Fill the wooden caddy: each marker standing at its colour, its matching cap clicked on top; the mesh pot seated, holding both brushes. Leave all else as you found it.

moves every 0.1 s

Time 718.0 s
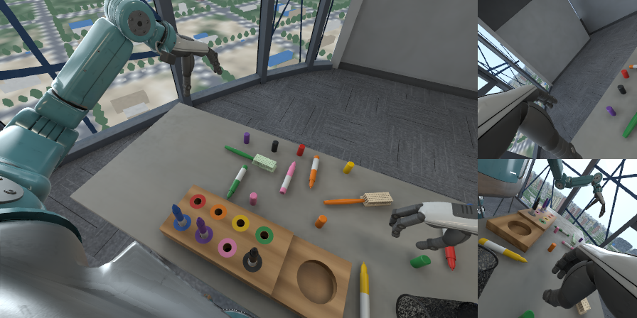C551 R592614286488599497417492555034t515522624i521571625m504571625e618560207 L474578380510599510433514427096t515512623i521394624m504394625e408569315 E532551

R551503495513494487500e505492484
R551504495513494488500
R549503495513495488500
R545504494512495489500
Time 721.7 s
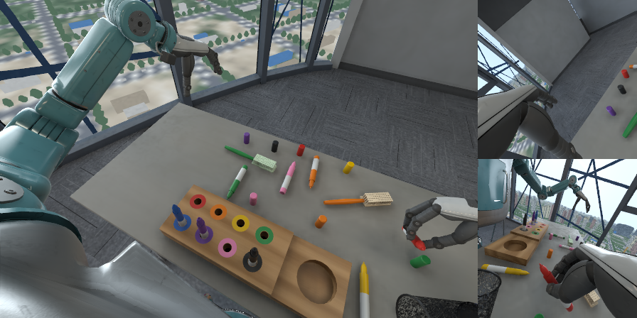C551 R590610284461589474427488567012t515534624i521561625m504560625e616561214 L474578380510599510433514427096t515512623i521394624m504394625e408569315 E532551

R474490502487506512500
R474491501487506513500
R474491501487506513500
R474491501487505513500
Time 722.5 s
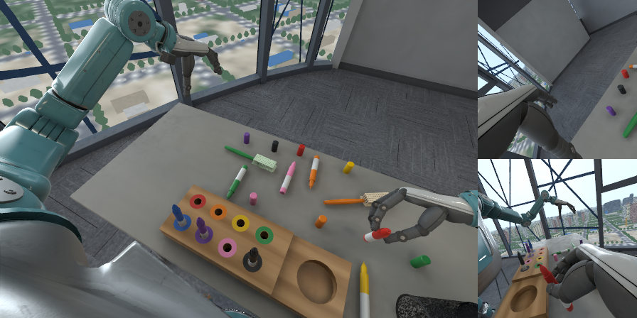C551 R567600284428554456444493582012t515534624i521561625m504560625e613565217 L474578380510599510433514427096t515512623i521394624m504394625e408569315 E532551

R475492500487506512500
R477492501488505511500
R481495500491504509500
R486497500494503506500t500510497i500492498
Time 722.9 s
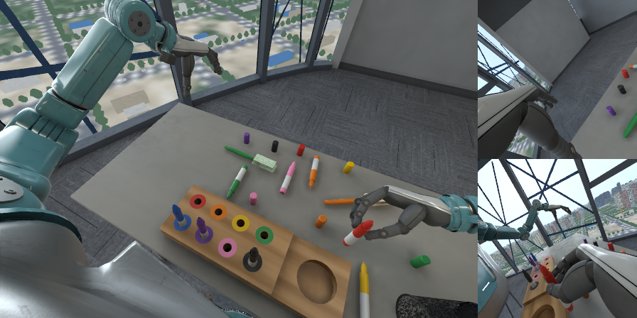C551 R556597285418534454450499587012t515534624i521561625m504560625e611569217 L474578380510599510433514427096t515512623i521394624m504394625e408569315 E532551

R493499500497502503500
R498499500
hold
hold
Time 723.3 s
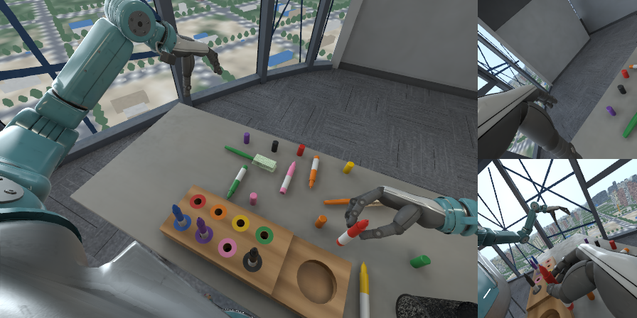C551 R554596285416530454452500588012t515534624i521561625m504561625e611570216 L474578380510599510433514427096t515512623i521394624m504394625e408569315 E532551

R500500500 B500500501
B499504508
B498511521
B497519536
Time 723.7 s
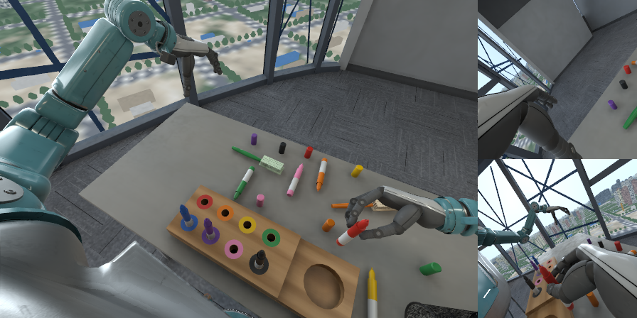C551 R554596285416530454452500588012t515534624i521561625m504561625e612570214 L474578380509599510433514427096t515512623i521394624m504394625e410569316 E532551

B495526549
B493531560
L499500500 B492534567
B492536571
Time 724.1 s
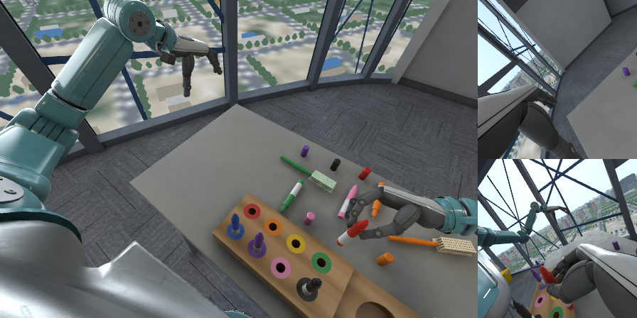C551 R554596285417530454452500588012t515534624i521561625m504561625e613570212 L474578380510599510433514427096t515512623i521394624m504394625e412569316 E532551

B492536571
B492535568
B493532562
B494527552
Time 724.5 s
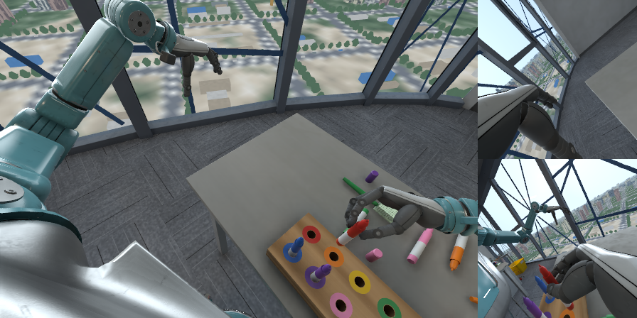C551 R555596284417531454452500588012t515534624i521561625m504561625e613570213 L474578380510599510433514427096t515512623i521394624m504394625e412569315 E532551

B496520540
B498513526
B499505512
hold
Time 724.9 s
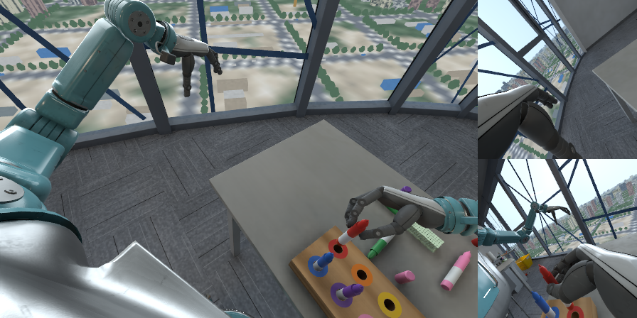C551 R554596284417531454452500588012t515534624i521561625m504561625e611570216 L474578380510599510433514427096t515512623i521394624m504394625e408569314 E532551

hold
hold
hold
hold
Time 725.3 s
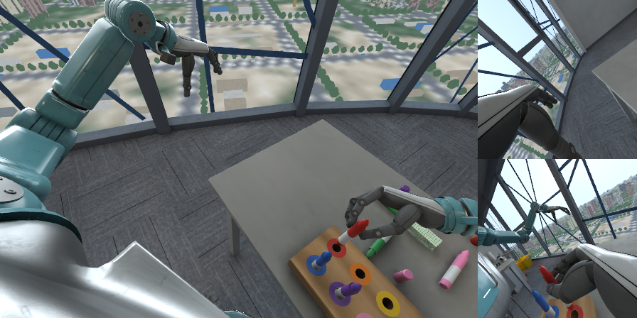C551 R554596285417531454452500588012t515534624i521561625m504561625e611570216 L474578380510599510433514427096t515512623i521394624m504394625e408569315 E532551

hold
E499500
E484503
E456509
E422516
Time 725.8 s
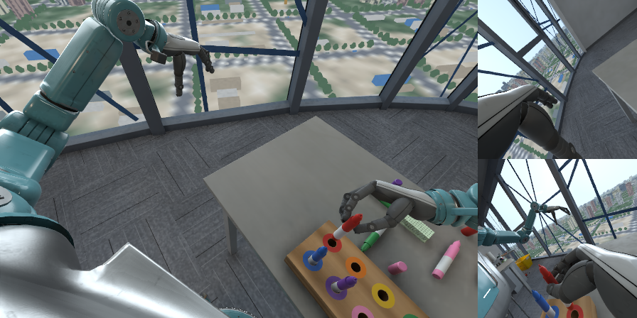C551 R551596288420531449446500584012t515534624i521561625m504561625e612569224 L464578379509599511438514423096t515512623i521394624m504394625e402569309 E529551

E395522
E381525
Rt502510497 E385524
E406519
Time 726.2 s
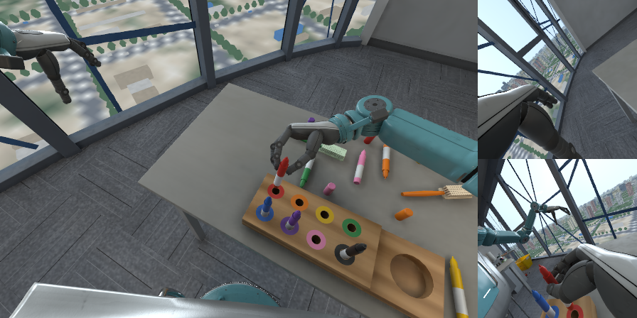C557 R517594307452531418414500551012t515534624i521561625m504561625e601567278 L399576348503599514480514403096t515512623i521394624m504394625e376567258 E502557

E440512
hold
hold
hold
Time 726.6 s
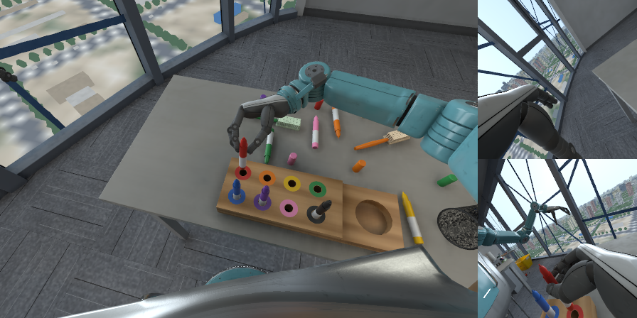C559 R501593310470531410405500532012t515534624i521561625m504560625e589566298 L377575326500599514500514401096t515512623i521394624m504394625e372566233 E490560

hold
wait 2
R500504500
R501508499499500500500
R501510499498500499500
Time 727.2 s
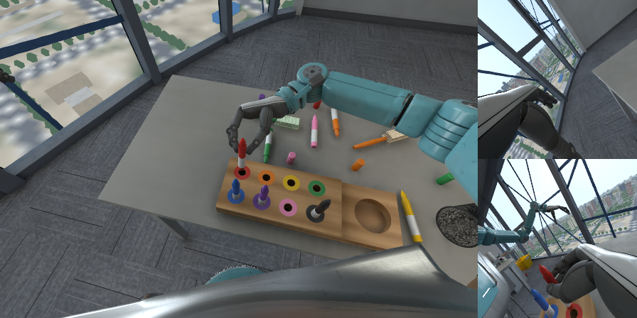C559 R501594310470530410405500532012t515534624i521561625m504560625e588567298 L377575326500599514500514401096t515512623i521394624m504394625e372566233 E490560

R500510499
R500508500
R500506500
R500507500
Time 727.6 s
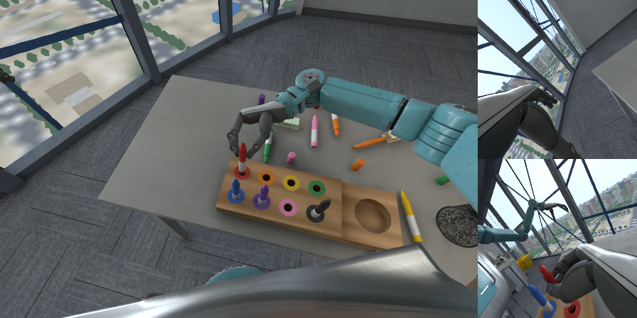C559 R501598310470529409405501531012t515534624i521561625m504560625e587569298 L377575326500599514500514401096t515512623i521394624m504394625e372566233 E490560

R500509500
hold
R500502500
hold
hold
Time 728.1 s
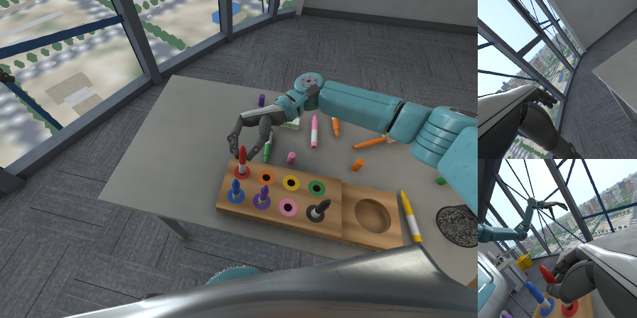C559 R501600310470529409405501532012t515534624i521561625m504560625e586570298 L377575326500599514500514401096t515512623i521394624m504394625e372566233 E490560

R500507500
R500514500
R500516500
R500513500t501507498i499494498
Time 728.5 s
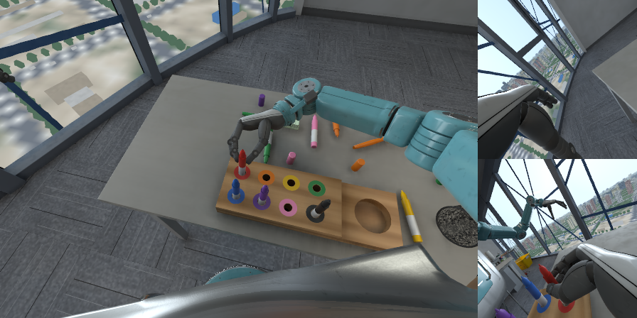C559 R501605310470529409405501532012t515534624i521561625m504560625e585572297 L377575326500599514500514401096t515512623i521394624m504394625e372566233 E490560

R500508500t500502500i500498500m500499500
R500503500t500499500i500501500m500501500
R500501500t500499500i500501500m500502500
Rt500499500i500502500m500502500
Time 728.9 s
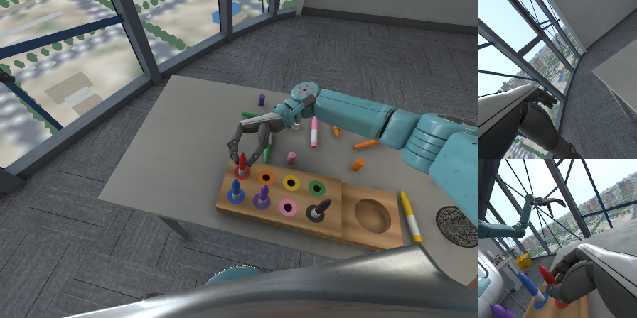C559 R501607310470529409405501532015t515532624i521562626m504562625e584573297 L377575326500599514500514401096t515512623i521394624m504394625e372566233 E490560

Rt500498500i500503500m500503500
Rt500494500i500506500m500506500
Rt500493500i500506500m500507500
hold
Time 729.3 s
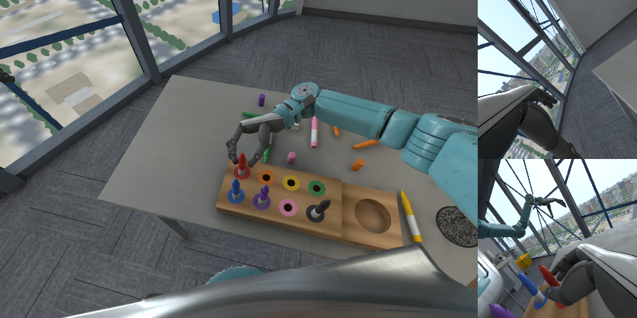C559 R501607310470529409405501532026t515527624i521568626m504568625e584573297 L377575326500599514500514401096t515512623i521394624m504394625e372566233 E490560

Rt500497500
R501498501t500498500i500502500m500501500
R504491506502500500500t500497500m500502500
R509484513505499499500
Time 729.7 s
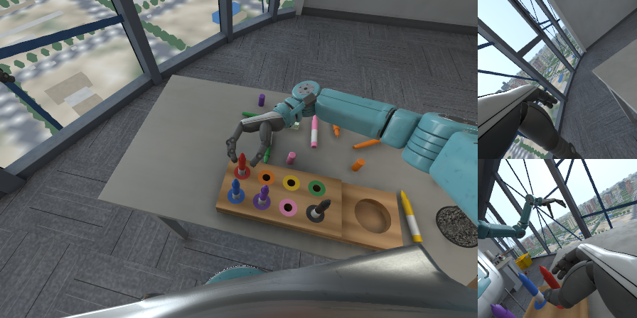C559 R502605311470530409405501532032t515524624i521571626m504570625e584572297 L377575326500599514500514401096t515512623i521394624m504394625e372566233 E490560

R517487516510499498500e510483506
R524495517514499497500e514481504
R528500516516498496500
R529501516517498496500
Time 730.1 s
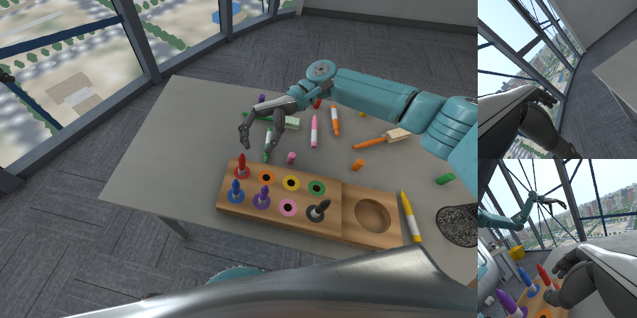C559 R511603318473547416405499530034t515522624i521571626m504572625e590565299 L376575326500599514500514401096t515512623i521394624m504394625e372566233 E490560

R529502515518498496500
R529503515518498496500
R529503515518498496500
R529503515518498496500
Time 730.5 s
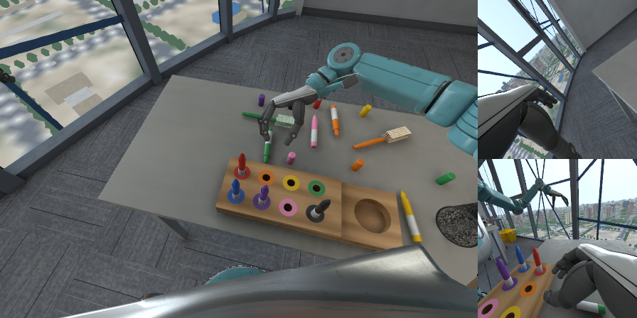C559 R523605325479569431404497527034t515522624i521571626m504572625e597560297 L376575326500599514500514401096t515512623i521394624m504394625e372566233 E490560

R529502515518497496500
R529502515518497496500
R529503514518498496500e517488492
R529504514518498496500e517488491
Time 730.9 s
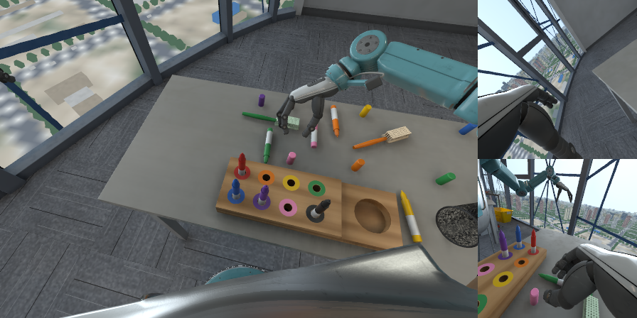C559 R536607332485586451403496522034t515522624i521571626m504572625e604555294 L377575326500599514500514401096t515512623i521394624m504394625e373566233 E490560

R529504514518498496500
R528504514518498496500
R528504514517498496500
R529504514517498496500
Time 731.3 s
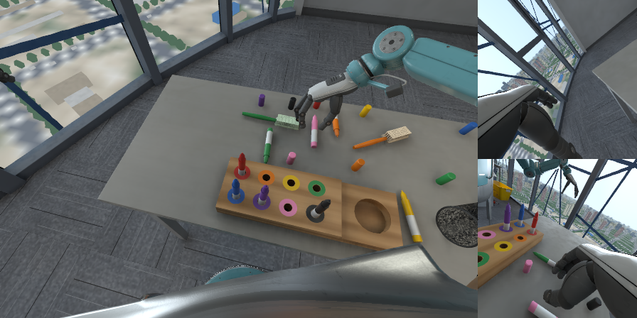C559 R549609339492597475402497519034t515522624i521571626m504572625e611552289 L377575326500599514500514401096t515512623i521394624m504394625e372566233 E490560

R529504514518498496500
R529504514518498496500
R529504514518498496500
R529505513518499496500
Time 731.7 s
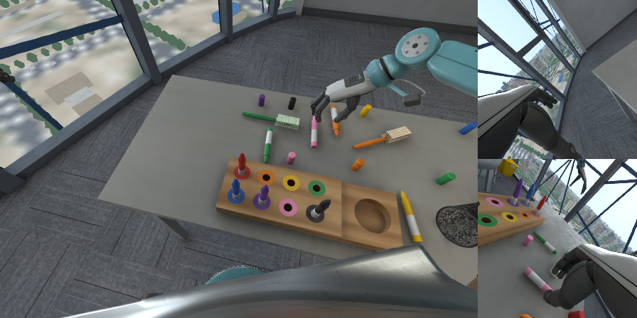C559 R561611346498600501401498515034t515522624i521571626m504572625e616550283 L377575326500599514500514401096t515512623i521394624m504394625e372566233 E490560

R527505513517499496500
R525506512515498496500
R518510509511498498500
R511512505507499499500
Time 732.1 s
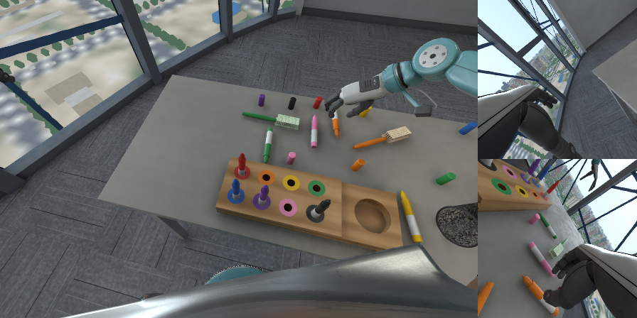C559 R572614352502597523401500512034t515522624i521571626m504572625e620550277 L376575326500599514500514401096t515512623i521394624m504394625e372566233 E490560

R505509502503500499500
hold
hold
hold
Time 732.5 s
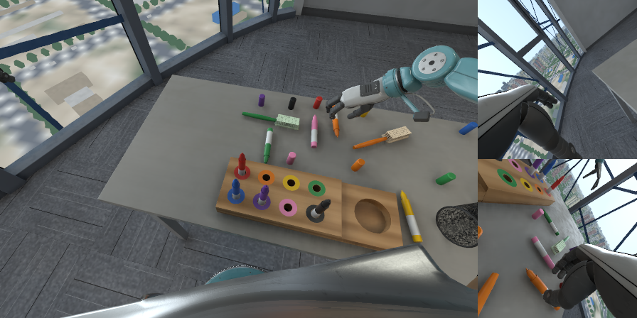C559 R573616353503597525401500512034t515522624i521571626m504572625e620550277 L377575326500599514500514401096t515512623i521394624m504394625e372566233 E490560

R500508500
R500516500e497503504
R500520500
R500518500t501502500i500496500m500497500
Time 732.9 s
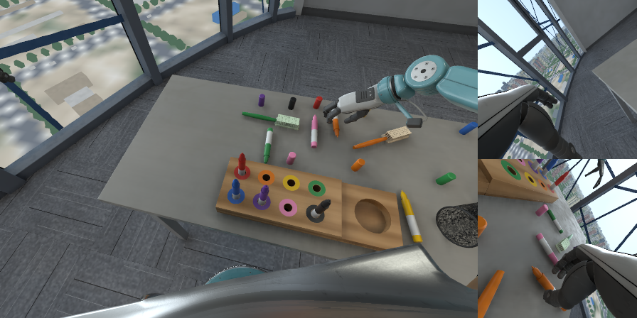C559 R573622353503597525401500512034t515522624i521571626m504572625e619551278 L377575326500599514500514401096t515512623i521394624m504394625e372566233 E490560

R500515499t501508500i500490500m500492500
R500509500t500511500i500488499m500488500
R499504501t500510500i500493499m500493500
R500502500t500503500i500496500m500495500
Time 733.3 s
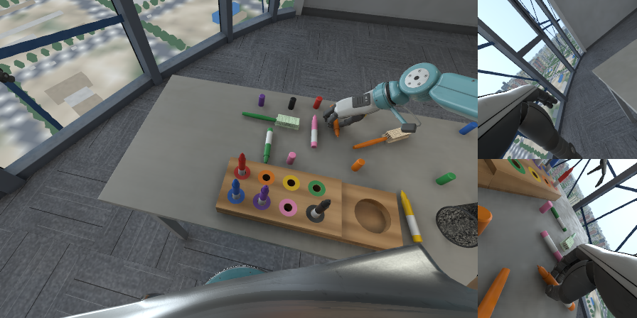C559 R573625353503597525401500512014t515532624i521560625m504561625e618554278 L377575326500599514500514401096t515512623i521394624m504394625e372566233 E490560

Rt500499500i500499500m501500500
Rt501504499i500496499m501499499
Rt501509497i500493497m500497498
Rt501510497
R500499500t501510497i499492498m500496499
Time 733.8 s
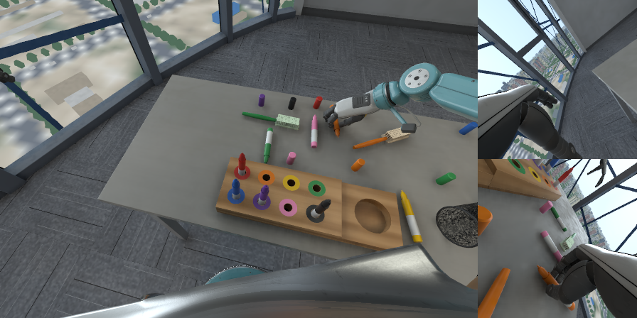C559 R573626353503597525401500512012t515532624i521559625m504560624e618554278 L377575326500599514500514401096t515512623i521394624m504394625e372566233 E490560

R500489500499501501500
R500476501497501502500
R498468501492502503500
R493467501487504505500
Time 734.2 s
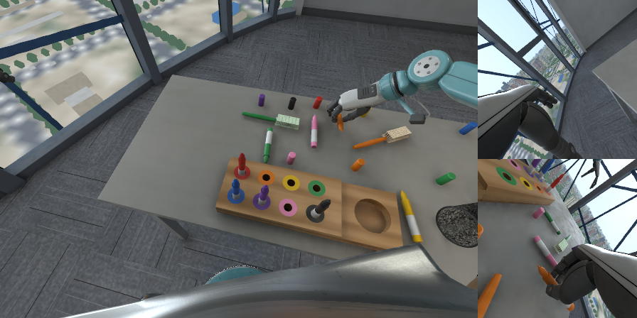C559 R573617353501598520401498514012t515532624i521559626m504559625e619551279 L377575326500599514500514401096t515512623i521394624m504394625e372566233 E490560

R483474500484505507500
R474482498483505507500
R468487496483505507500
R466489496483505507500e485501517
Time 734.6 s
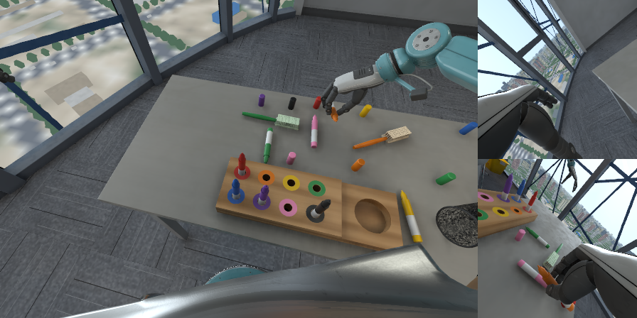C559 R563609351492600496403493523012t515532624i521559626m504559625e614551285 L377575326500599514500514401096t515512623i521394624m504394625e372566233 E490560

R467490494483505507500
R468490493483506507500
R470491490483506507500
R471491487483505508500
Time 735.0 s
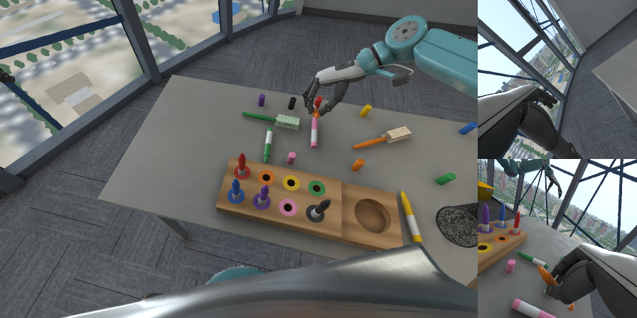C559 R548604347481594472406490533012t515532624i521559626m504559625e609552291 L376575326500599514500514401096t515512623i521394624m504394625e372566233 E490560

R473492484483505508500
R475492481483505507500
R477493478484505507500
R479494475484505507500e504502495
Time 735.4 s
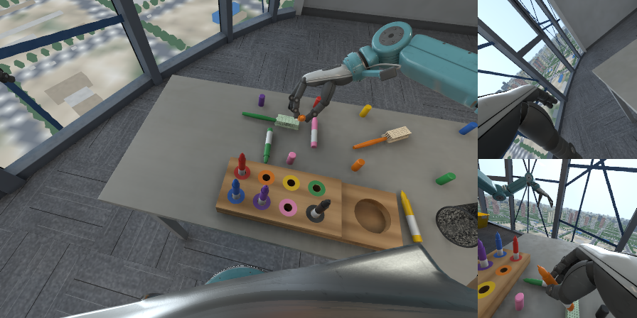C559 R537600338468582452410489542012t515532624i521559626m504559625e607555291 L377575326500599514500514401096t515512623i521394624m504394625e373566233 E490560

R481494473483505507500
R482494471483505507500
R482495470483506508500
R482495470483505508500
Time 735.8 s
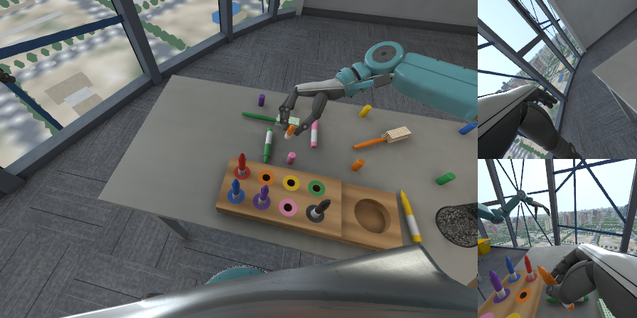C559 R528597325456564437415492551012t515532624i521559626m504559625e610556287 L376575326500599514500514401096t515512623i521394624m504394625e373566233 E490560

R482495471483505507500
R482495471483505507500
R482495471484505507500
R484497473485505507500
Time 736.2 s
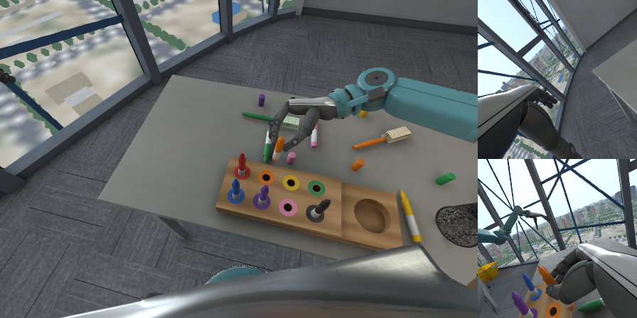C559 R520594312445542428419497559012t515532624i521559626m504559625e613559283 L376575326500599514500514401096t515512623i521394624m504394625e373566233 E490560

R488503480489503505500
R492508488493502503500
R496507494
hold
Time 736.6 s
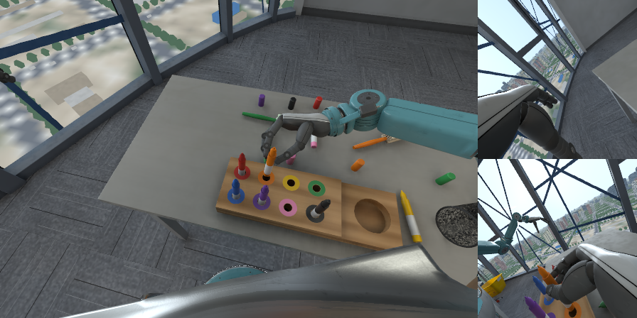C559 R516596306441531425422500562012t515532624i521559626m504559625e613563280 L377575326500599514500514401096t515512623i521394624m504394625e373566233 E490560

R500500500500500500500
hold
R500501501499500500500
R500503501497500500500e498507499
R500506501495500500500e496510499
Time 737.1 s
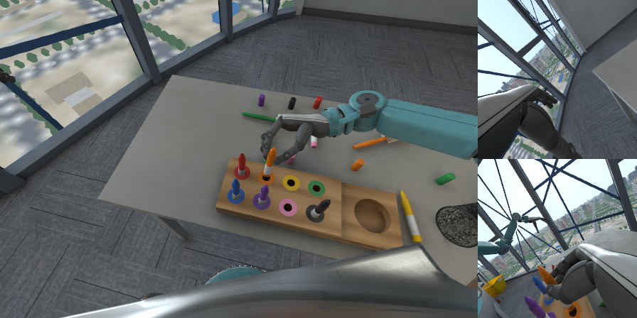C559 R516596306441529425422501562012t515532624i521559626m504559625e613564280 L377575326500599514500514401096t515512623i521394624m504394625e372566233 E490560

R501507501i500492497m500499500e496508499
R500506501e497506498
R500507500e498506499
R500508500
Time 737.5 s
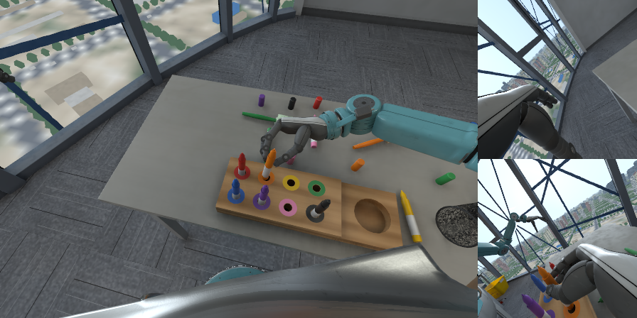C559 R516599307441527424422503562012t515532624i521558625m504559625e611567280 L376575326500599514500514401096t515512623i521394624m504394625e372566233 E490560

R500506500
hold
hold
hold
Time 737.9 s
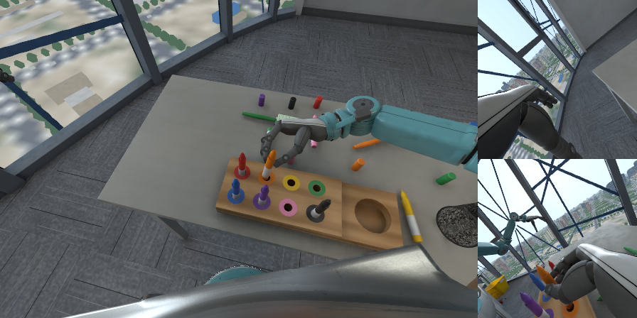C559 R516600307441527424422503562012t517532624i522558625m504559625e611567280 L377574326500599514500514401096t515512623i521394624m504394625e372566233 E490560

R500495499
R500488499
R500489500
hold
